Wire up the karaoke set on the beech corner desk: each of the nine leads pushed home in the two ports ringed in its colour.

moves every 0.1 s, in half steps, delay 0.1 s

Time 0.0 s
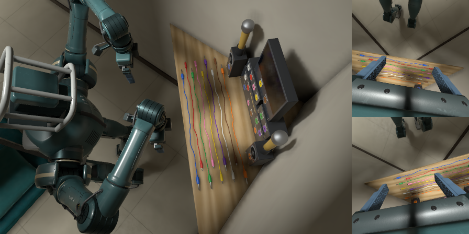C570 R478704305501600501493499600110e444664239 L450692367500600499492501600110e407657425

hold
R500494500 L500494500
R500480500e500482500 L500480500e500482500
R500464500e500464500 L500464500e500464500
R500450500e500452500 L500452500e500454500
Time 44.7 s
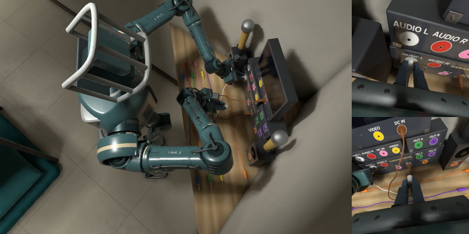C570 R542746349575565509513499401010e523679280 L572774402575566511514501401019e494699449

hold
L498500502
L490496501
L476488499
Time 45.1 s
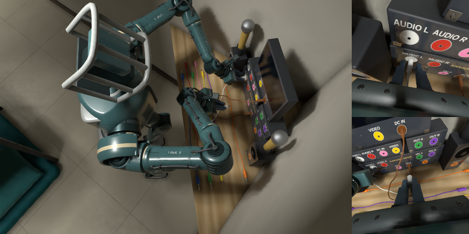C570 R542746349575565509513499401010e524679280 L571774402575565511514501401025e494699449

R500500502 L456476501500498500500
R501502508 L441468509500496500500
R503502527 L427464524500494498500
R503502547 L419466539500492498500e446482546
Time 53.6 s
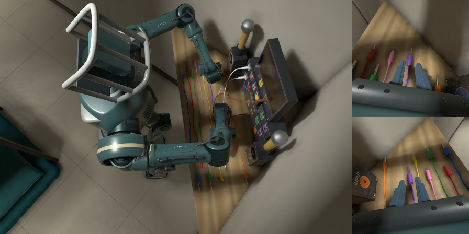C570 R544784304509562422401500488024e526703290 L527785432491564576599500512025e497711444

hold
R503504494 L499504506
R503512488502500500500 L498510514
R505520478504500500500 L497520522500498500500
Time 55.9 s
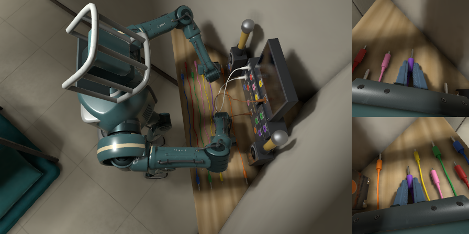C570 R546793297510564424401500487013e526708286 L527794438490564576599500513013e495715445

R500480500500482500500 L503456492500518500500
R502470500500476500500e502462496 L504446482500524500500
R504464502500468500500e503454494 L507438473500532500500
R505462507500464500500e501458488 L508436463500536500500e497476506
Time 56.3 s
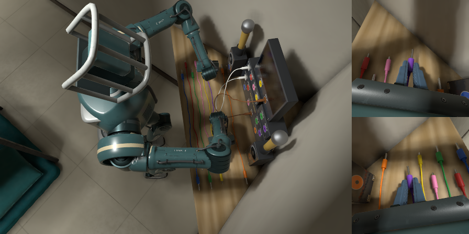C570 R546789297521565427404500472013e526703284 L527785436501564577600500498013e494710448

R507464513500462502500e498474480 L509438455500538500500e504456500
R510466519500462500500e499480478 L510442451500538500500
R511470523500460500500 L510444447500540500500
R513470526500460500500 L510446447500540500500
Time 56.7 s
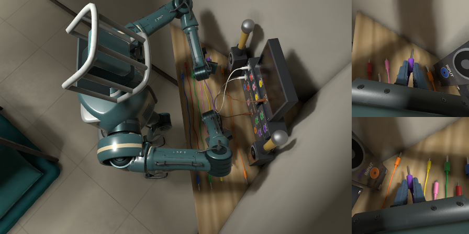C570 R547782300540565435415500447013e526697281 L529772426522564573596500471013e495702448

R513472528500460502500e497474490 L511448445500540500500
R513476528500462502500e498486480 L513454441500538500500
R515480530502462500500e498488482 L513462437500538500500
R516484532502460500500e497496475 L514472433500540500500
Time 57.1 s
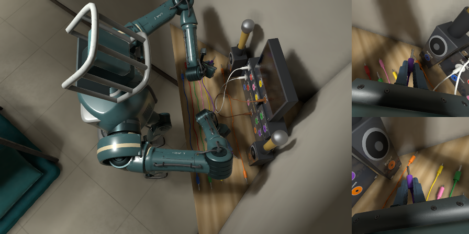C570 R550776306556565449434499425013e526692278 L532762414542564564584500445013e496694446

R518486532500460500500e496504469 L512480429500540500500
R518486534500460500500e496508465 L513482425500540500500
R518486534500462500500e496506467 L515480425500538500500
R518490534502462500500e496504469 L513482425500538500500
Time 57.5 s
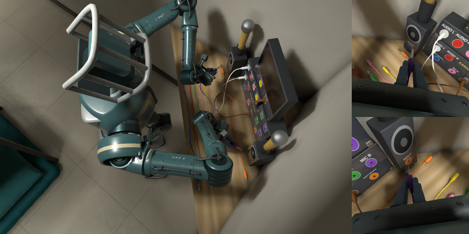C570 R554773313569565467458499409013e525692273 L534757399558564550564501424013e500691441

R522492535502460500500e493508461 L513482427500540500500
R526494533502460500500e492504463 L513478425500540500500
R531504528500460502500e491514461 L511474427500540502500
R541506525500462502500e490512463 L512468431498538500500
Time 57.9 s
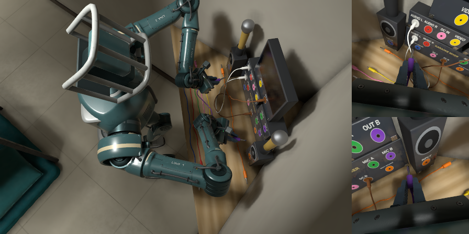C570 R559771320575565488485500401013e524694266 L537753383570564532541501409013e503687435

R544512519500464500500e489516458 L509472441498534500500
R543510515502470500500e488518462 L508472449500530500500
R531510510502478500500e491514473 L506480462500522500500
R519508506500486500500 L505488476500514500500
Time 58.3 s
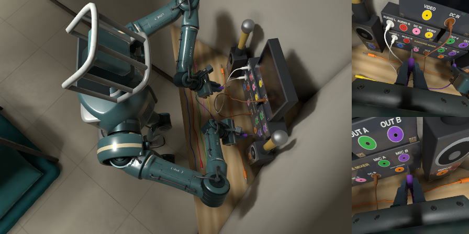C570 R567773324575566506508499400013e522697258 L539747371575565514518501402013e503682432

R510504503 L501494490
R502502502500498500500
hold
R500500500
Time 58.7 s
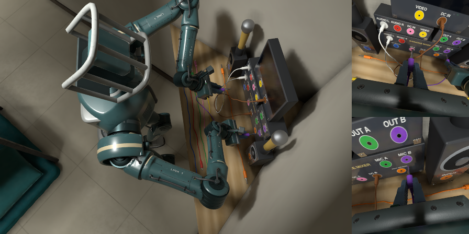C570 R569774325575566509513499401013e521698257 L539745369576565511514501401013e503680432

hold
R504498500
R508498501
R510496501
R510496501
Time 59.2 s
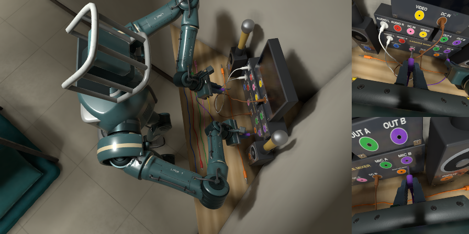C570 R570774325575566509513499401013e521697257 L539746369576565511514501401013e503680432

R510496501
R510498501
R510498501
R510498503
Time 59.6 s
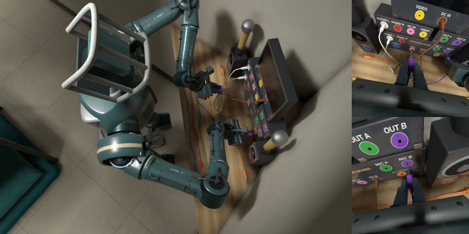C570 R572773325575566509513499401013e521697257 L539746369576565511514501401013e503680432

R512500503
R512500501
R512500499
R510500501
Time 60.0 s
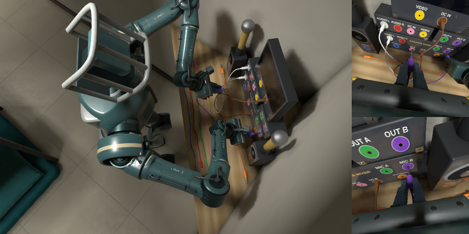C570 R575773325575566509513499401013e521697258 L539746369576565511514501401013e503680432

R510500501
R510502501
R512500501
R514502502
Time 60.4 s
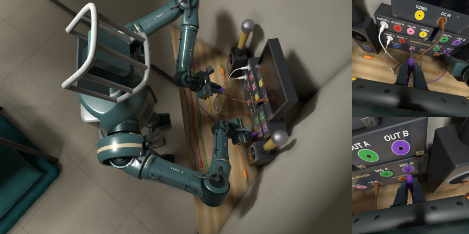C570 R577773325575566509513500401013e522697258 L539745369576564511514501401013e503680432

R516502502
R518500502
R516500502
R518500502
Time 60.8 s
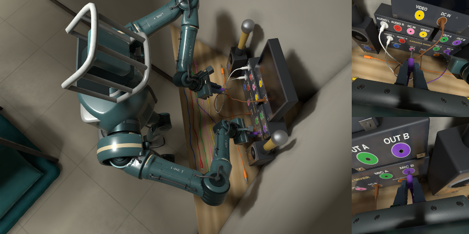C570 R578773326574566509513499401013e522697259 L539745369576564511514501401013e503680432

R522500503
R524498501
R522498501
R522498501
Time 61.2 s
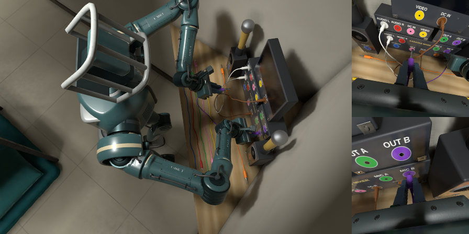C570 R580773326574567510513500401013e522697260 L539745369576564511514501401013e503680432

R524498499
R524498499
R522496499
L504502500
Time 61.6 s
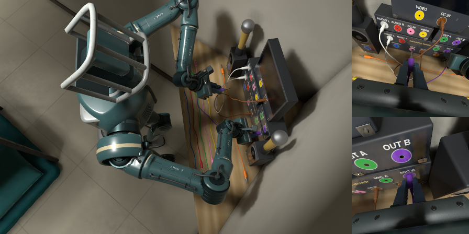C570 R581773326574567510513500401013e522697260 L539745369576564511514501401013e503680432

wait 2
R512498499
R504498498500500496510
R502500500
hold
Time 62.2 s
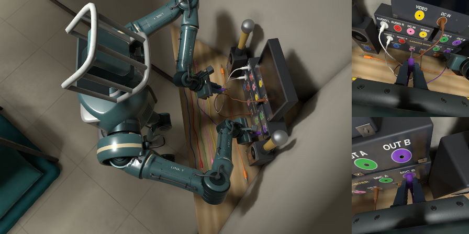C570 R582773326574566510513500401017e522697260 L539746369576565511514501401013e503681432

R498500500
R498498498
R488494497
R476488497500502500500
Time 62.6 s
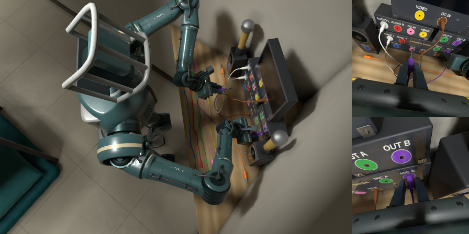C570 R582773326575566510513500401023e522697260 L539746369576565511514501401013e503680432

R459478489 L500500498
R446470480500504500500 L501500492
R434466464500508500500 L503498474
R429466451500510498500e477476455 L507498457500502500500
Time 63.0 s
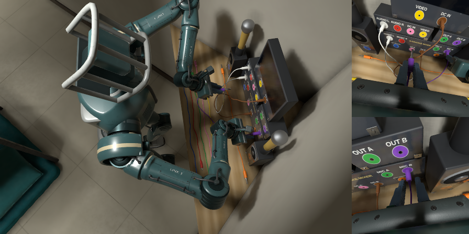C570 R574769324575566509512500401023e520695255 L540746369576565511514501401013e503681432

R435474434500512498500 L510498435
R445486421500514498500e462504433 L512498417
R457500406500514498500e447528417 L512500401498500500500
R468510399500514498500e436538412 L513500393
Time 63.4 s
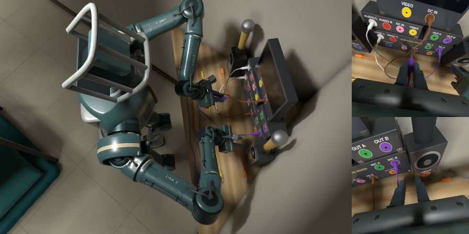C570 R560763311576565503504500400023e514692244 L541745356576565511513501401013e508682420

R474516394500514500500e424538412 L514502395
R476518394500514500500e417534418 L520504402
R479516403500514498500e415528432 L528510419
R482514417500512498500 L538516438498502500500
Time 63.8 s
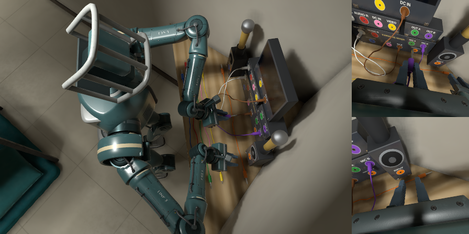C570 R554766289577564495494500400023e499700225 L545746335576565511514500401013e511685399

R487510438500508498500 L553522464
R491508459498506500500 L564530483
R495504477 L571534496
L570536500
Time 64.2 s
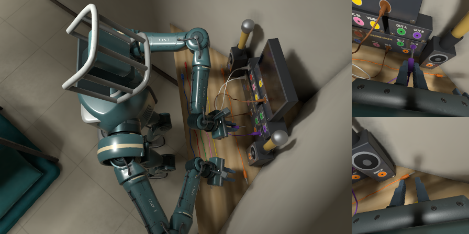C570 R551768276577563490487500401023e486702217 L555750326576565510513500401013e512690391

L564532502
L554526500
L540518503
L524512501
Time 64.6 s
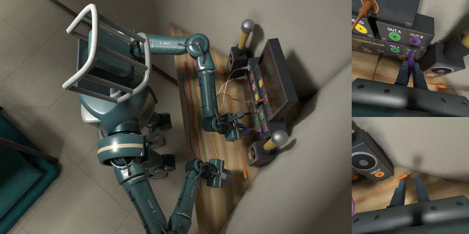C570 R551769274577563489487500401023e486702216 L568757326576565510513500401013e512695389

L512506501
hold
hold
hold
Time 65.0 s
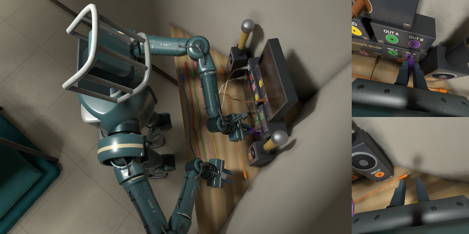C570 R551768275577563489486500401023e486702216 L572758326576565509513500401013e512697389

L500500500
L504500498
L508498499
L510498499e499492494
L512498499e498492496
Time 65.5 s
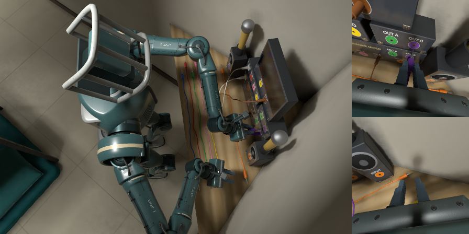C570 R551769275577563489486500401023e486702216 L573758326576565510513500401013e512697389

L512498499
L512498499
L510500501
L510500501
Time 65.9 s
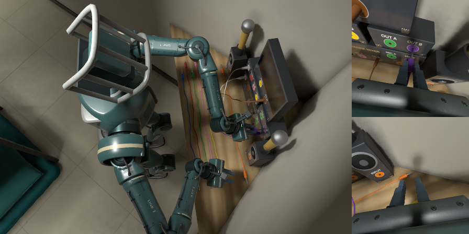C570 R551768275577563489486500401023e486702216 L575758326576565510513500401013e512696388

L512500501
L512500501
L510500501
L512498501
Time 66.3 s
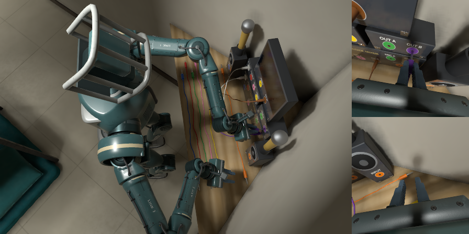C570 R551768275577563489486500401023e486702216 L577758326576565510513500401011e512697388

L512498501
L512498499
L512498499
L516498500
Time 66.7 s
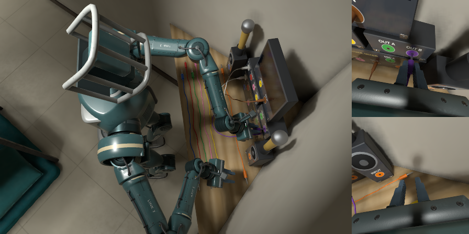C570 R551768275577563489486500401023e486702216 L579758327575565510513500401014e512697387

L518500502
L518500502
L518500502
L522500503
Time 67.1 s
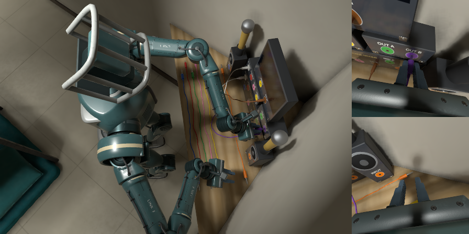C570 R550768275577563489486500401023e486702216 L581758327575566510513500401014e512698387

L526500503
L528500505
L532498506
R504504498 L534498506
